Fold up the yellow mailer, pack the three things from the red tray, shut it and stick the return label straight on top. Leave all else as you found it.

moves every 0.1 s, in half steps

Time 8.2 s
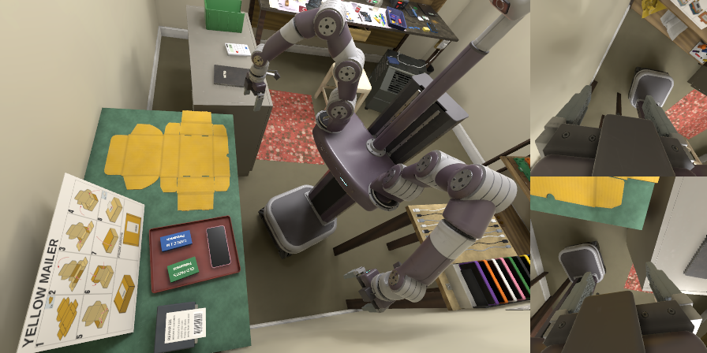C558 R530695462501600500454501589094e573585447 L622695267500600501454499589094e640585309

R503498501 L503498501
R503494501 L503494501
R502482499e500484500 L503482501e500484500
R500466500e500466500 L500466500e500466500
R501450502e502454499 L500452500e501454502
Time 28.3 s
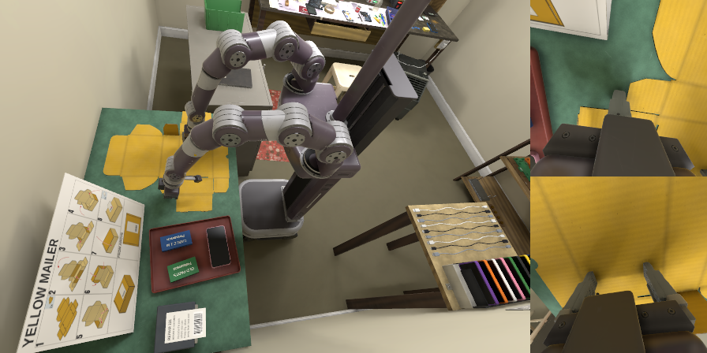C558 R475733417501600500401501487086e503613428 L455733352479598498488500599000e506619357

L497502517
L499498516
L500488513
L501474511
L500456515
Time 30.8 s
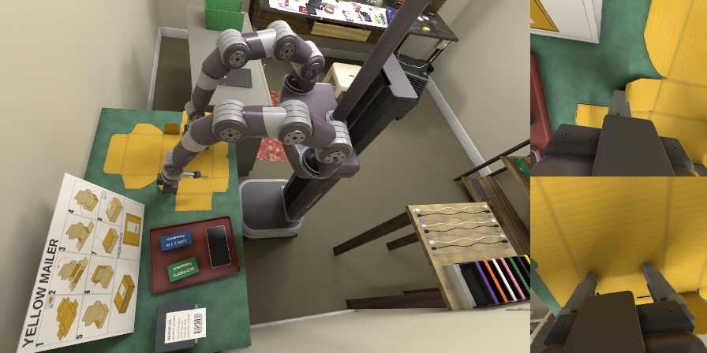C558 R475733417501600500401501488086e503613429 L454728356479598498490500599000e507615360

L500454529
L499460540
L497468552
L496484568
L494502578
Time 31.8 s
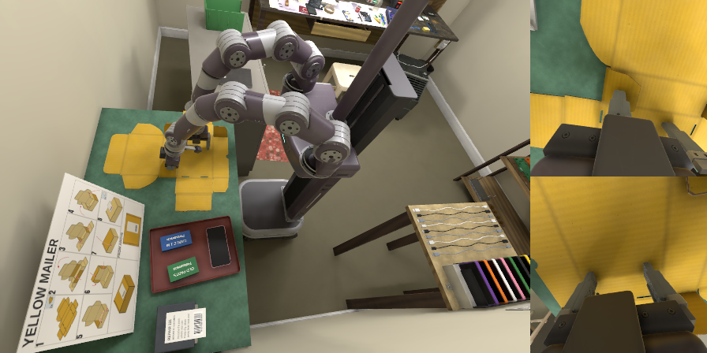C558 R475733417501600500401501488086e503613428 L451728382480598498490500599000e507618377

L500518504
L501490497
L503464488
L504446461
L509444434
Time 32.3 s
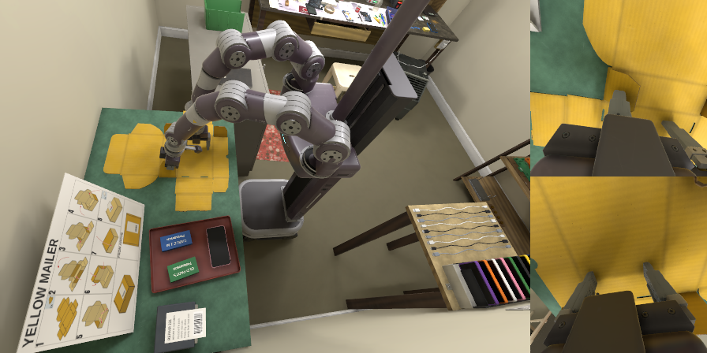C558 R475733417501600500401501488086e503613428 L452724379479598498490500599000e507614375

L522460424
L541484426500500496500
L564502449500500491500
L587510469499500489500
L597514482499500489500
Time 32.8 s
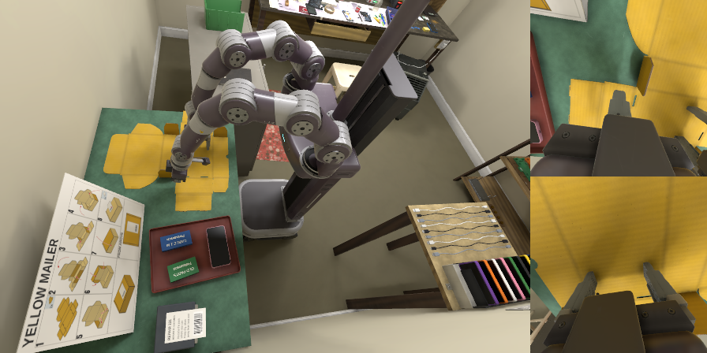C558 R475733417501600500401501488086e503613429 L465720364483599499490500599000e510603365

L601514485501500488500
L601514485500500487500
L599514485500500487500
L599514485500500487500
L596516484501500488500
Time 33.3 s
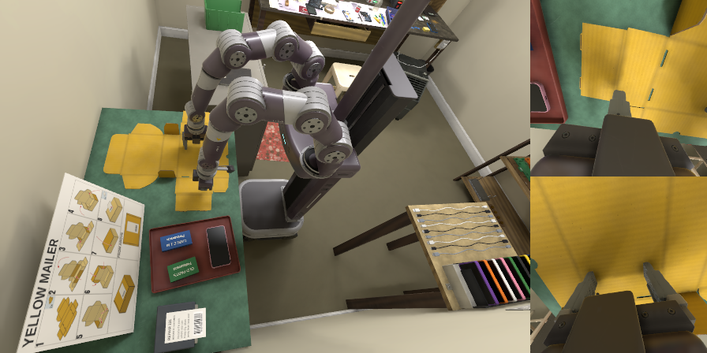C558 R475733417501600500401501488086e503613429 L491724360494600499490500599000e514599361

L586526487501500488500
L572536489500500491500
L543532493
L514522498
L500514500
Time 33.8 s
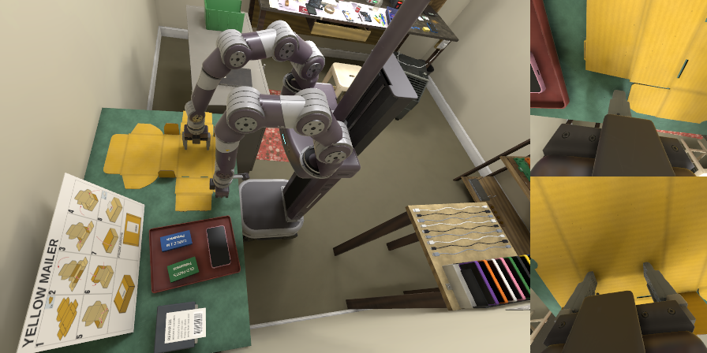C558 R475733417501600500401501488086e503613429 L505731357499600500490500599000e514604358

L500512500
L500512500
L500510500
hold
hold
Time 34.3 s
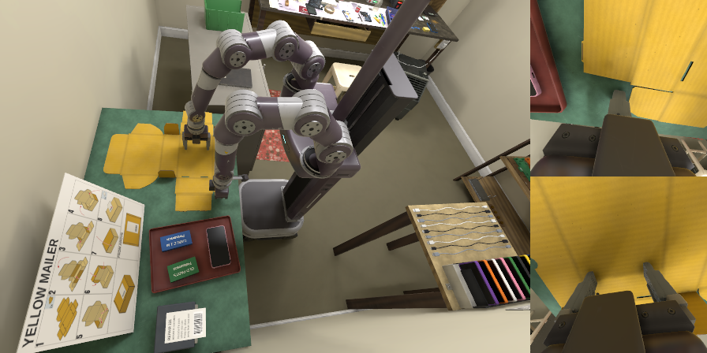C558 R475733417501600500401501488086e503613429 L505733357499600500490500599000e513606358

L501502511
L498500521500500500500
L498500521
L499498516
L498486510500500500500
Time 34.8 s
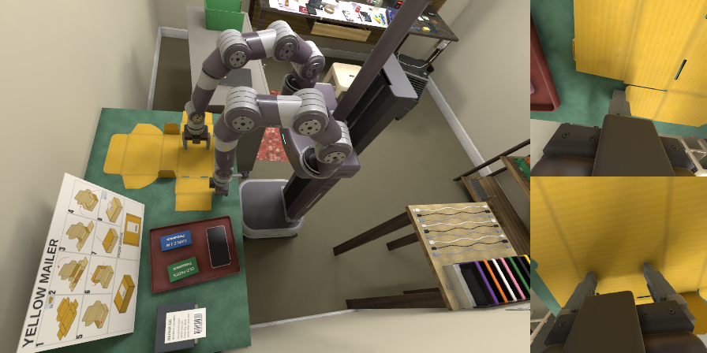C558 R475733417501600500401501487086e503613429 L505733360500600500490500599000e513606361

L497472508
L496456515
L497456517
L498494496
L501536473
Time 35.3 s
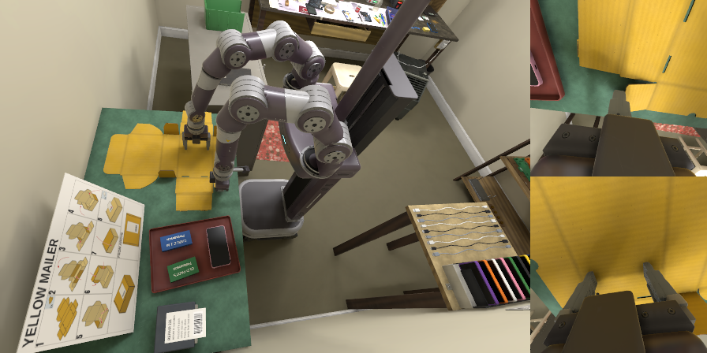C558 R475733417501600500401501487086e503613429 L505727362500600500490500600000e515600362

L501538473
L501518488
hold
hold
L500498500
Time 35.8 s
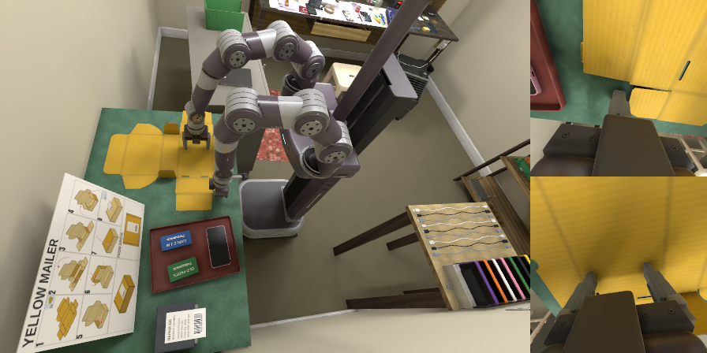C558 R475733417501600500401501487086e503613429 L505732358500600500490500600000e513605359

hold
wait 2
L500502513
L499500522500498500500
L499482522
L501460517
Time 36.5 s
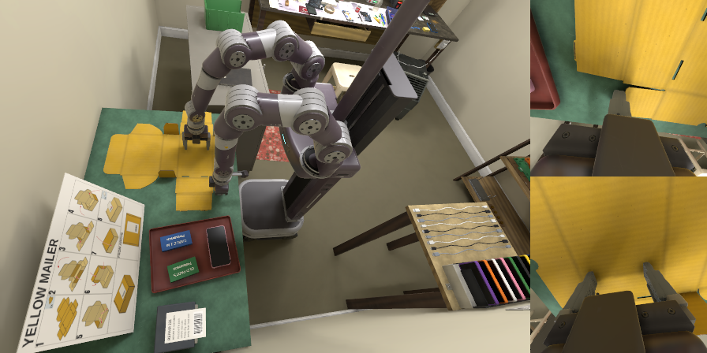C558 R475733417501600500401501487086e503613429 L505732361500600500489500599000e513604362

L499452522
L498454529
L497460541
L495468551
L493484567
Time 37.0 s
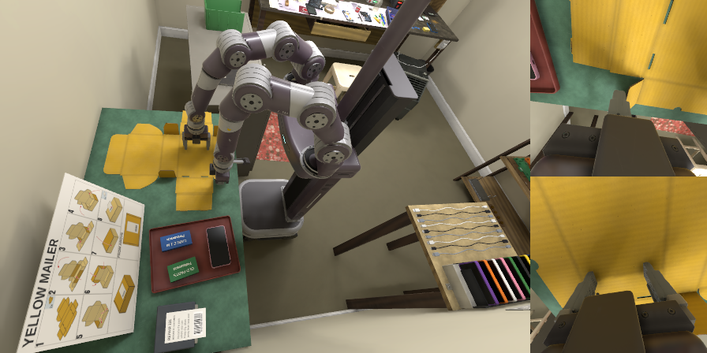C558 R475733417501600500401501487086e503613429 L504720369500600500489500599000e517594369

L492502578
L495520579
L495536571
L497544552
L499544531
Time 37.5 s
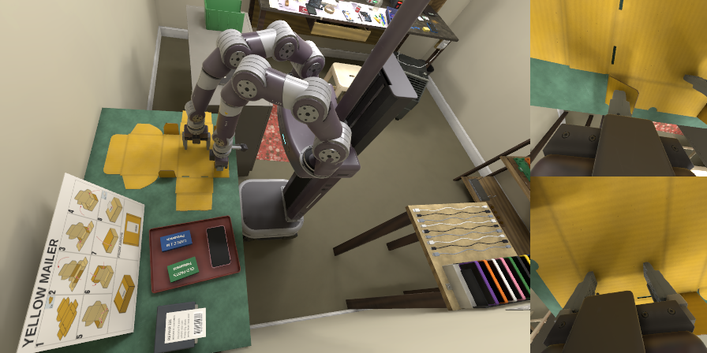C558 R475733417501600500401501487086e503613428 L502725386500600499489501599000e517600383

L500534515
L502518504
L503490497
L503464488
L505446463
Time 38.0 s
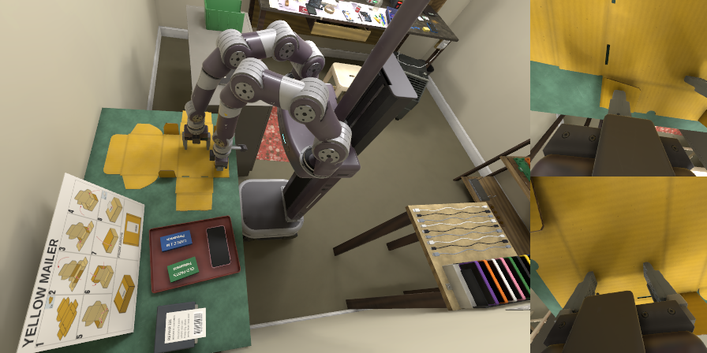C558 R475733417501600500401501487086e503613429 L502727388500600500489500599000e517602384

L507444433500500500510
L504460412500500500507
L494482406500500500527
L471498412503500501500
L446508421505500502539
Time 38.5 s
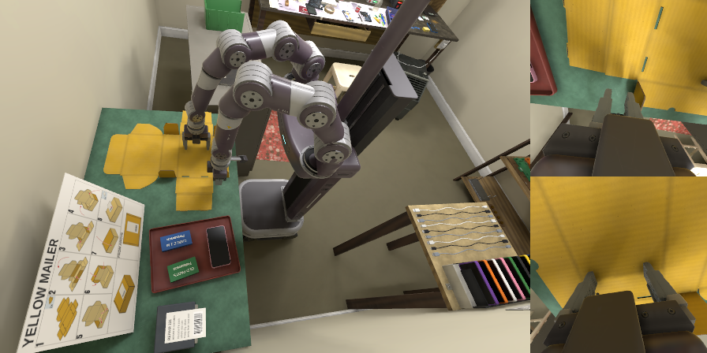C558 R475733417501600500401501487086e503613429 L500719367499600501489498599027e517594366

L435512426506500504500
L432514428506500504523
L430512429504500505500
L435516435504500505505
L459526459
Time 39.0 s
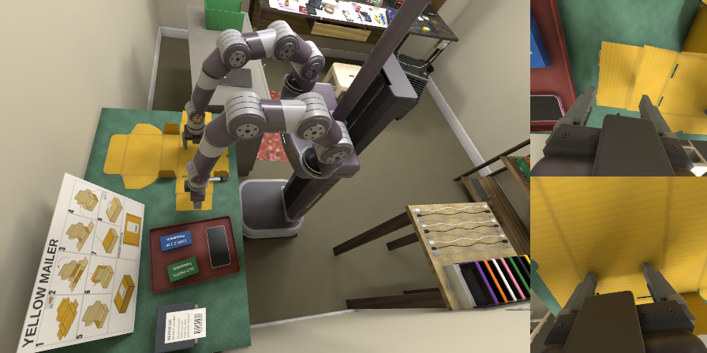C558 R475733417501600500401501487086e503613429 L482723349496600508490492599080e514602351

L486536489
L499532503
L502524504
L501516502501500502500
L501512502
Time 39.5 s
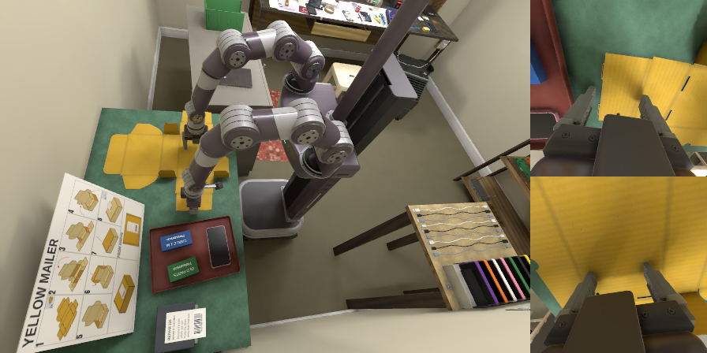C558 R475733417501600500401501487086e503613429 L481731348496600508490491599080e512610349

L500510500
L500510500
hold
hold
R503514501 L501502513
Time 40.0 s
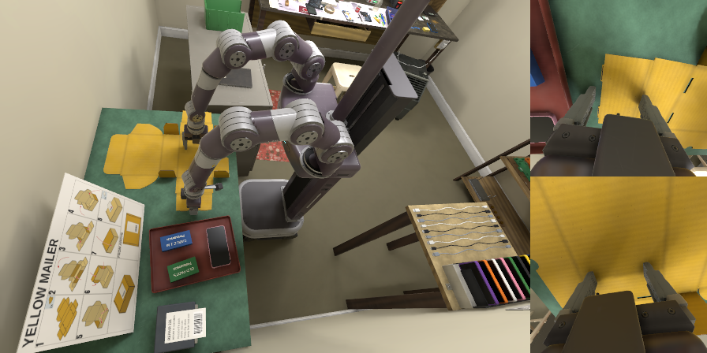C558 R475733417501600500401501487086e503613429 L480732348495600508490492599080e511611349

R503516501 L501500522
R503518501 L502500523
L499498516
L499484512504498500500
L499468512
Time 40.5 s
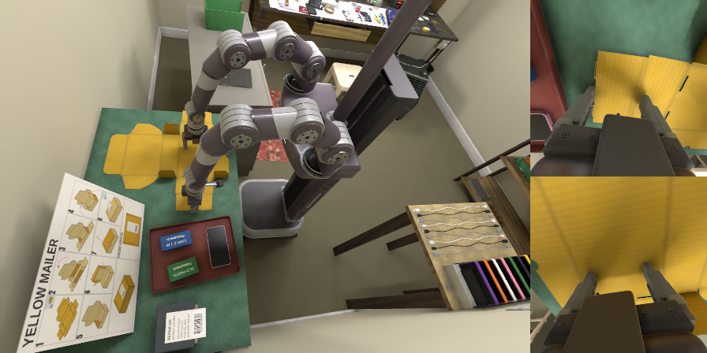C558 R475733417501600501401501487086e503613429 L481731351495600508489491599082e511610351

L499458516504500500500
L497456523
L497460528
L498472525
L500516496506500499500
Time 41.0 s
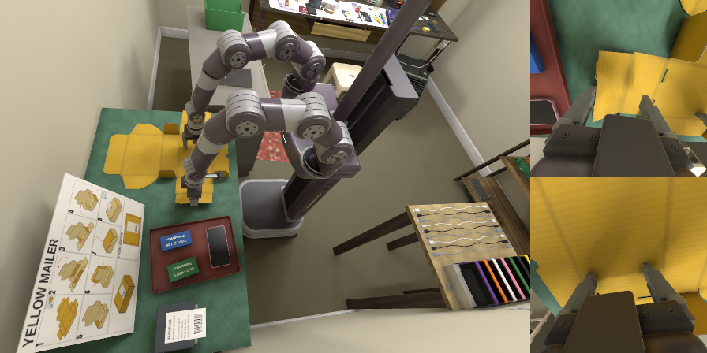C558 R475733417501600501401501487086e503613429 L480721354495600508489491599081e513601354

L504556465
L505554467
L501524484
hold
L500500500
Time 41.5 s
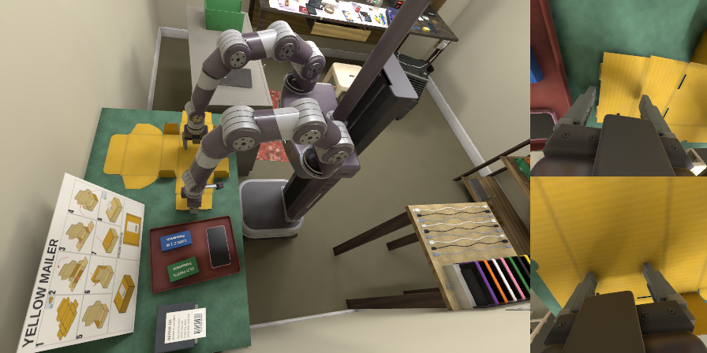C558 R475733417501600500401501487086e503613429 L481730349495599511489488599080e512609349

hold
hold
hold
hold
L499504512503500501500
L498504521507500501500
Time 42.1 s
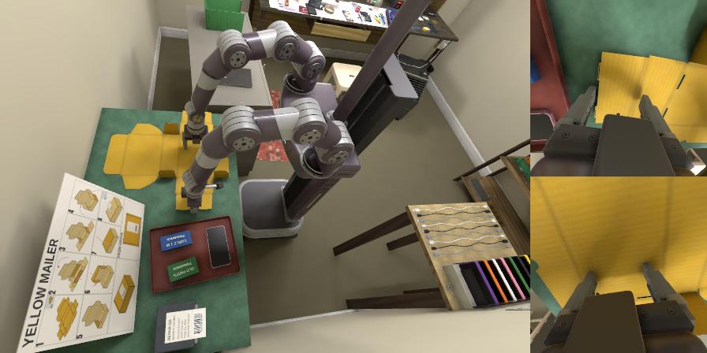C558 R475733417501600500401501487086e503613429 L481730350495599513489487599080e512610349

L499482518518500501500
L500456513529500502500
L499450516530500504500
L499458518523500503491
L499472522
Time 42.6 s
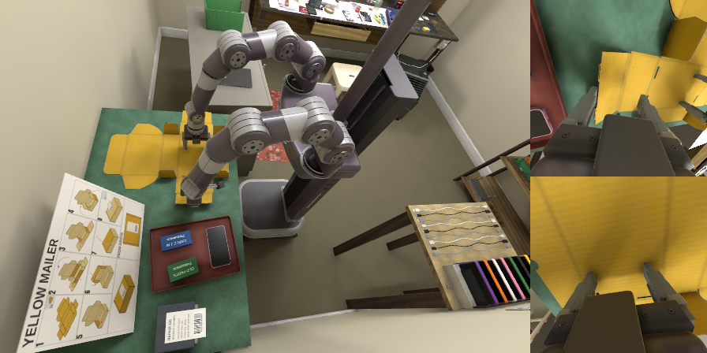C558 R475733417501600501401501487086e503613429 L480721353492595532489468594072e516606344

L498482525502502499479
L497492523495500498500
L497500517491500500477
L498506505491500500500
L500508496493500499500
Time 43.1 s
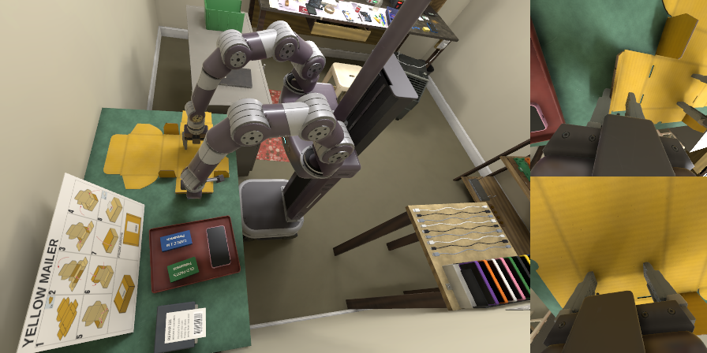C558 R475733417501600500401501487086e503613429 L480720356493596526489473596030e516603348

hold
L499502498
hold
L499500503500500500470
L499500503
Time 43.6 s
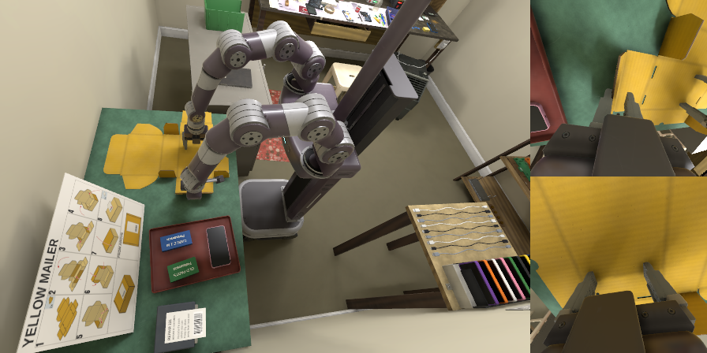C558 R475733417501600500401501487086e503613429 L480720356494597525489474596009e515603348

hold
hold
L499488507500500500500
L499464512498500501500
L497446523494500501500
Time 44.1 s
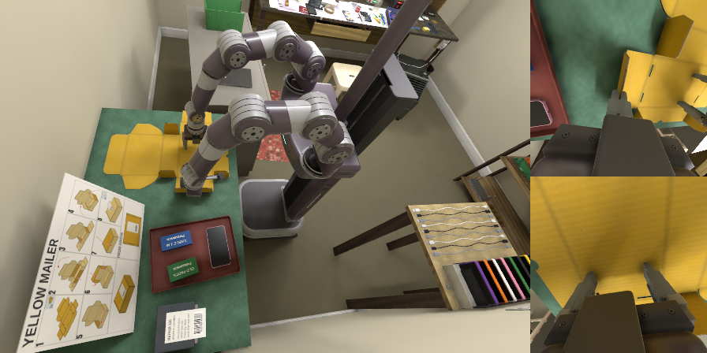C558 R475733417501600500401501487086e503613429 L480716356494597523489477597002e516600350

L496440539488500499500
L493444556482500499500
L490452570478500499500
L489464582473500499500
L489478591471502498500
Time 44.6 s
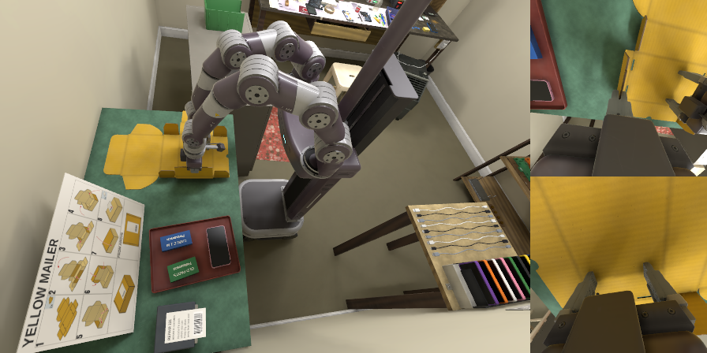C558 R475733417501600500401501487086e503613428 L479703371497600499488500599002e518588367

L489492573475502498500
L493500538
L497502512499502503500
hold
hold
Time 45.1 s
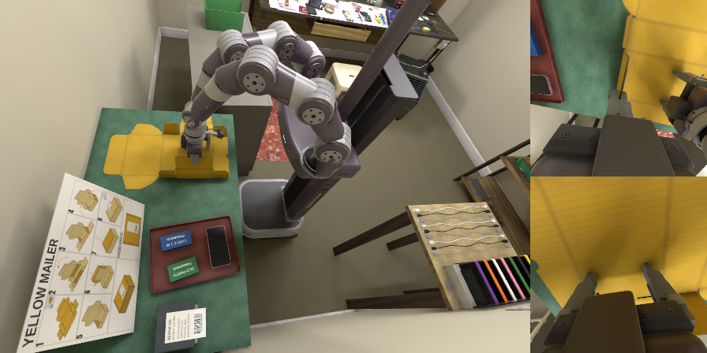C558 R475733417501600500401501487086e503613429 L478702379498600490489509599002e519589377

hold
L498502501501502502526
hold
hold
hold
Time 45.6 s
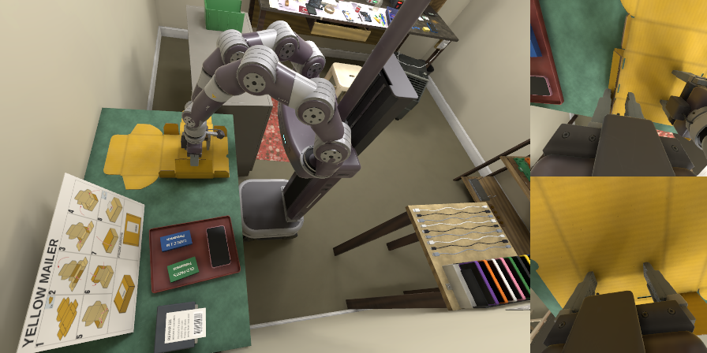C558 R475733417501600500401501487086e503613429 L477703379497600491489509599028e519589377

L500478496503500501500
L502442490506500499500
L520448491506500499488
L549496502506500499500
L570538510504500498492
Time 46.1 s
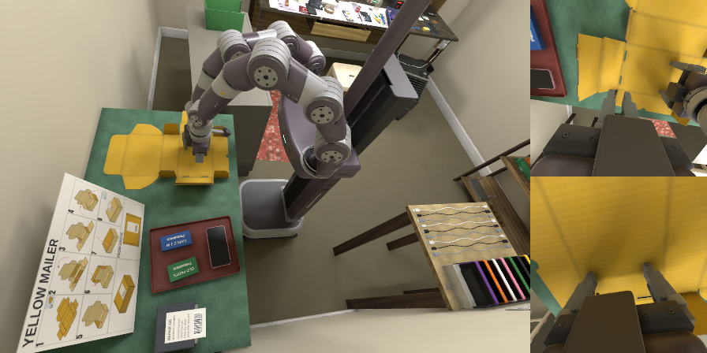C558 R475733417501600500401501487086e503613429 L484697378497600495489504599005e523582374

L578550513503500497500
L580550512503500497495
L582546511504500498500
L586540509504500498500
L588534510505500498500
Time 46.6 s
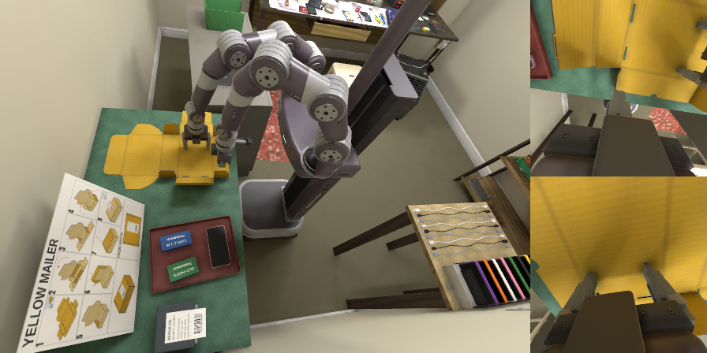C558 R475733417501600500401501487086e503613428 L506709381498600498489502599000e525584377

L578536508
L558542506504500498500
L535538504
L514522502
L494508501
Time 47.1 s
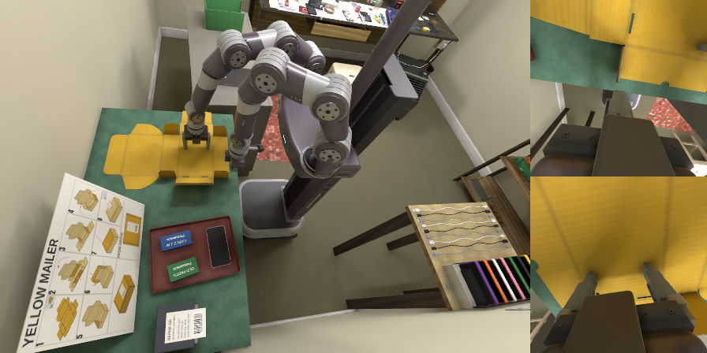C558 R475733417501600500401501487086e503613429 L517717382499600500489500599000e526590380

L479506498
L470502496
L467490495
L464482494
L458482495
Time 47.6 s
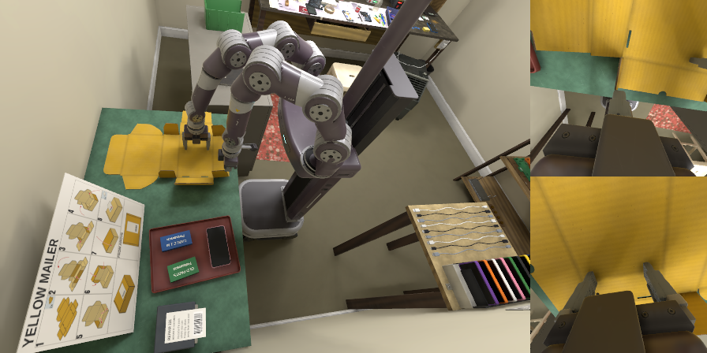C558 R475733417501600500401501487085e503613428 L510715381500600500489500599000e522589379

L452486496
L444492497
L441502496
L439508497
L439516497500500500500
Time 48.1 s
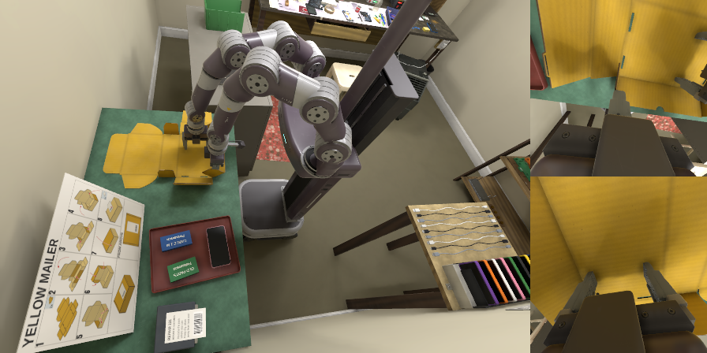C558 R474733417501600500401501488085e503613429 L496712380499600500489500599000e520589376

L442524498
L440516494
L432496487
L417480483502500504500
L408474483502500510500
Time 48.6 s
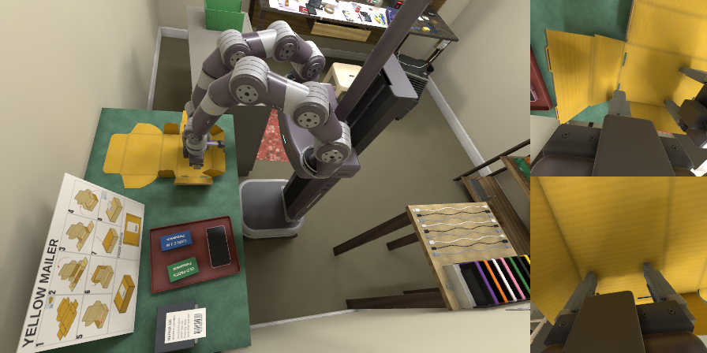C558 R474733417501600500401501488085e503613429 L478711377499600500489500599000e515594373

L405482484500500515500
L404492487500500520500
L402496488502500523500
L400498489502500523500
L402502492501500522500
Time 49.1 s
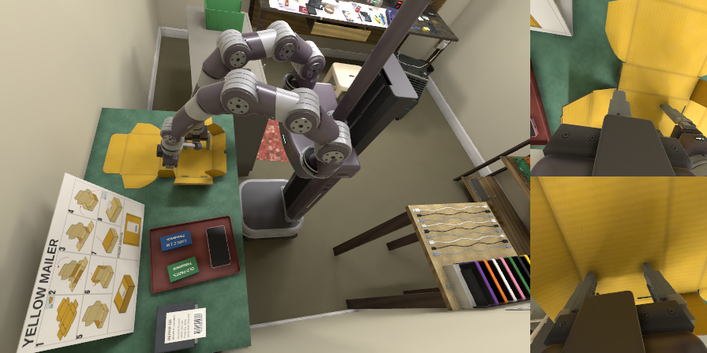C558 R474733417501600500401501488085e503613429 L452710374482598502489496599000e510601370

L403510496500500515500
L426512497501500511500
L462508498
L487502501
hold
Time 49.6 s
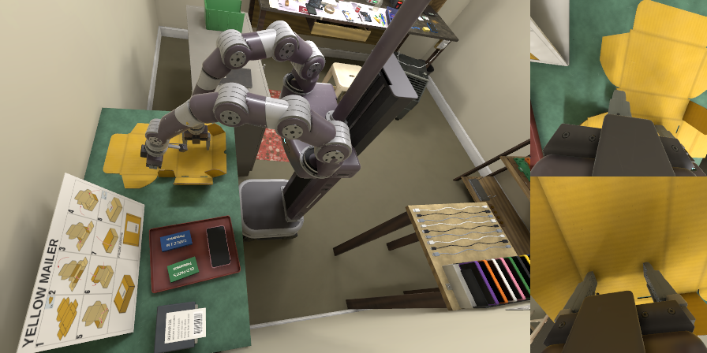C558 R474733417501600500401501488085e503613429 L439712373476597502490495599000e506611369

hold
L500500500
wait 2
L494518496498502501500
L490534493497502499500
L505530496
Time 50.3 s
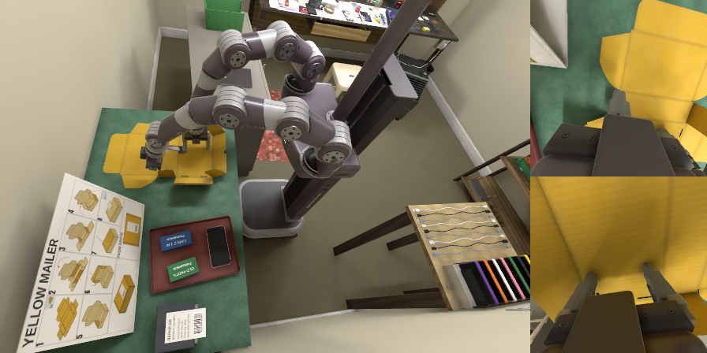C558 R474733417501600500401501488085e503613429 L439715373476597501490496599000e505615369

L522512499
L532496503
L533486505
L542486505
L548490504501502497500
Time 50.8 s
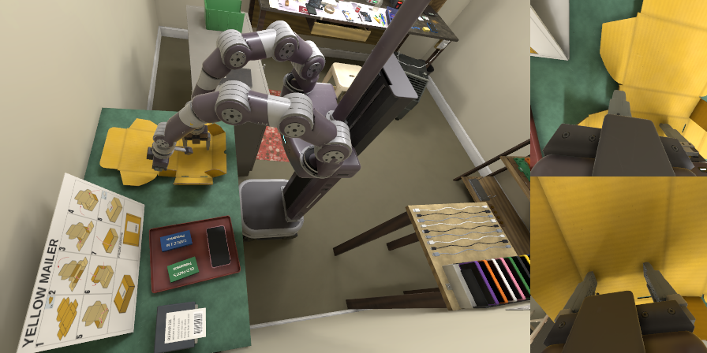C558 R474733417501600500401501488085e503613429 L444714373475597501491497600000e508608369

L556496507
L561504509500500491500
L562512511499500489500
L563520513500500487500
L561528514500500487500
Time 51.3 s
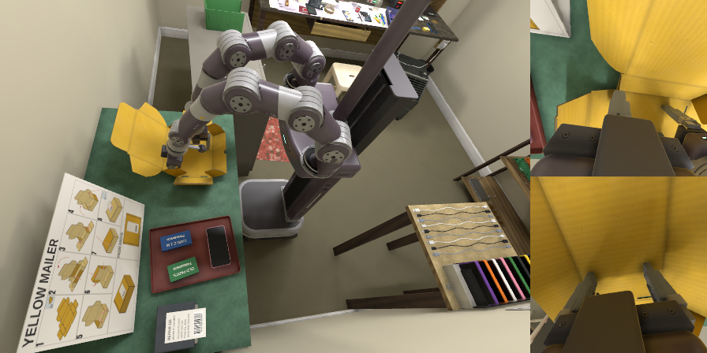C558 R474733417501600500401501488085e503613429 L457712375478598501491497600000e512600370

L557534514500500487500
L546534510499500489500
L534528507501500493500
L528526505
R505512502 L523524503500500496500
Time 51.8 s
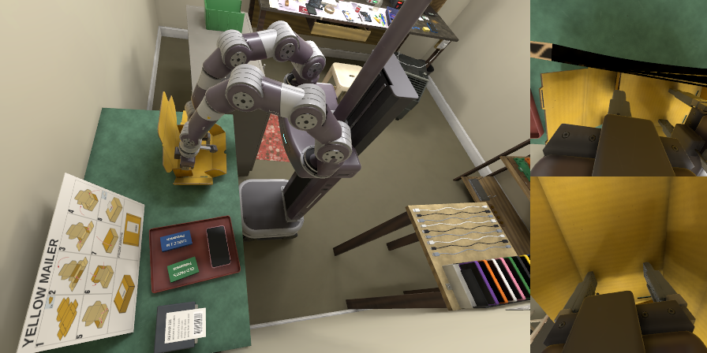C558 R474733417501600500401501488085e503613429 L469716377485599502491497600000e513600372

R512482508499504503500 L514518502
R523450516498506501505
R543438522
R568452528500502500504
R580466536
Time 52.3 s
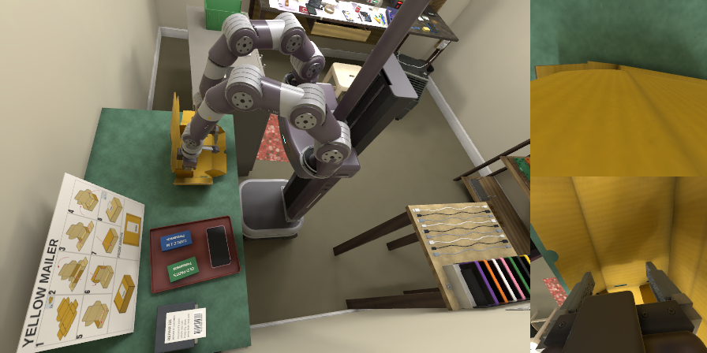C558 R481724420500600499401500490094e507601431 L470717377486599501491497600000e513600373

R575472543
R547484564
R518494578
R502500558
R499500527
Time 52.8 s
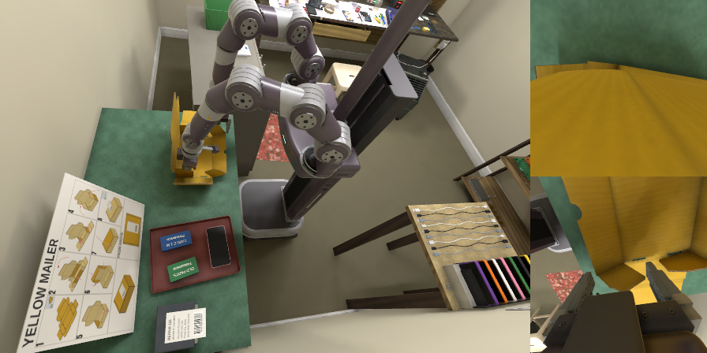C558 R493719435500600499400500490094e509594440 L470717377486599501491497600000e513600373

hold
hold
hold
R480490505503500501500
R461482507
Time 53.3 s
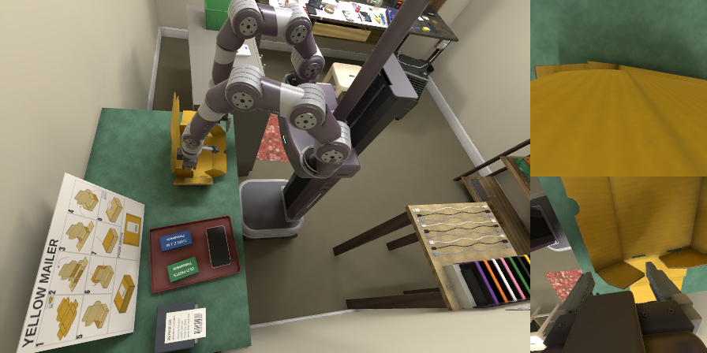C558 R493719436500600500400500490094e509594441 L470717378486599501491497600000e513600373

R457480502
R462482498500500500488
R463486495
R461492496501500502476 L502510499
R458502495
